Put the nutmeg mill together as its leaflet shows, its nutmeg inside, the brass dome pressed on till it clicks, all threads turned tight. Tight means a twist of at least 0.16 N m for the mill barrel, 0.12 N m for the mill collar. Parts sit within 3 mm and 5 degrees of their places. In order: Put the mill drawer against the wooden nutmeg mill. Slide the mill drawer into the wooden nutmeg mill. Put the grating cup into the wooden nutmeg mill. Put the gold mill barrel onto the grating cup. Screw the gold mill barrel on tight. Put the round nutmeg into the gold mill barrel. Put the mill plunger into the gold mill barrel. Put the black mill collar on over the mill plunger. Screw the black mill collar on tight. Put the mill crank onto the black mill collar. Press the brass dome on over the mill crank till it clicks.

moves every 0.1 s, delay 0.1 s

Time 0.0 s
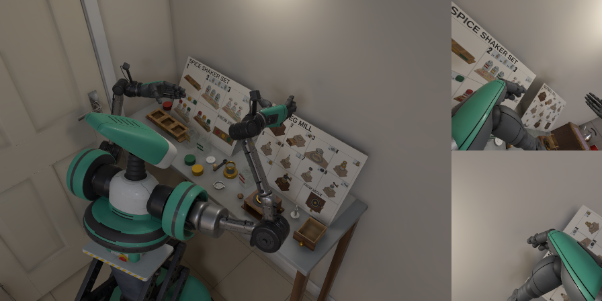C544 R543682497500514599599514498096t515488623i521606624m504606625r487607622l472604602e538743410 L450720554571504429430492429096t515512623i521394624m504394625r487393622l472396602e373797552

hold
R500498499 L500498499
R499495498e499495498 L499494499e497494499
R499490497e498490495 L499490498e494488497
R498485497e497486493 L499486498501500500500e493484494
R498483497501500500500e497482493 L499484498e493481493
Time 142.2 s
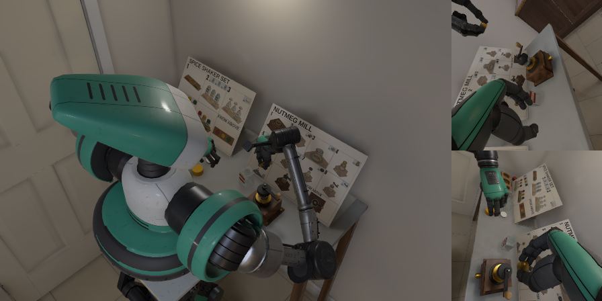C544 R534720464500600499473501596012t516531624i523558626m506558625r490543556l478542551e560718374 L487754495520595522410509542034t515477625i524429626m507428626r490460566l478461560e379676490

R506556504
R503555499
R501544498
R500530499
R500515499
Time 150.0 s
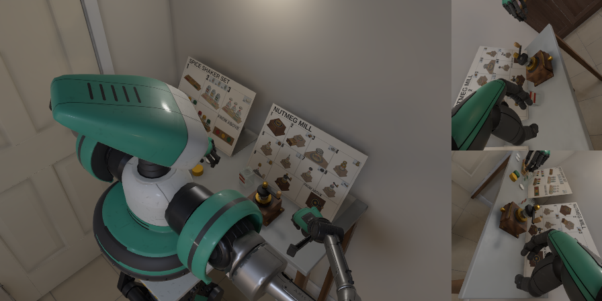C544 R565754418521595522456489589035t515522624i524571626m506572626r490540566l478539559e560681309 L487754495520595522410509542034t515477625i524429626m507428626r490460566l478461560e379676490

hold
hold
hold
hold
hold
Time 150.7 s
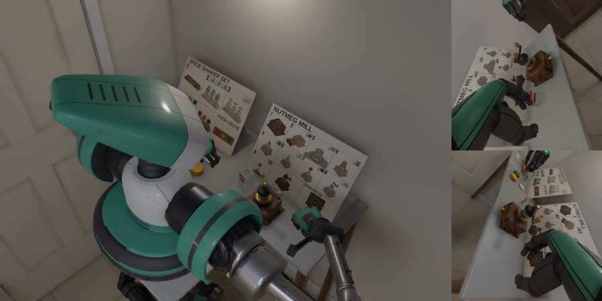C544 R565754418521595522456489589035t515522624i524571626m506572626r490540566l478539559e560681309 L487754495520595522410509542034t515477625i524429626m507428626r490460566l478461560e379676490

done
